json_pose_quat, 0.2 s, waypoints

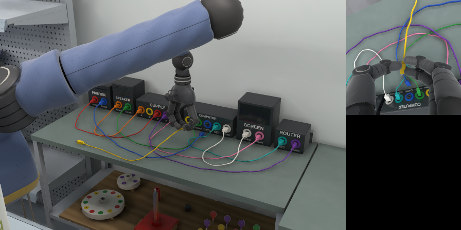R 728 -251 84, -7 -6 -100, 16 98 -7, 3, tips 0 -15 159, 15 9 160, -15 13 160. Base. Camera -396 -1181 824, 68 60 -42, 65 -76 -2
{"arm": {"position": [0.728, -0.251, 0.084], "rotation": [0.034, -0.082, -0.996, 0.034], "gripper": 0.003, "thumb": [0.000, -0.015, 0.159], "index": [0.015, 0.009, 0.160], "middle": [-0.015, 0.013, 0.160]}, "base": [0.000, 0.000, 0.000]}

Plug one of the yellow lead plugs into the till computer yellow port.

{"arm": {"position": [0.767, -0.204, 0.064], "rotation": [0.033, 0.064, -0.996, 0.046], "gripper": 0.000, "thumb": [0.000, 0.008, 0.143], "index": [0.015, -0.009, 0.148], "middle": [-0.015, -0.008, 0.148]}}
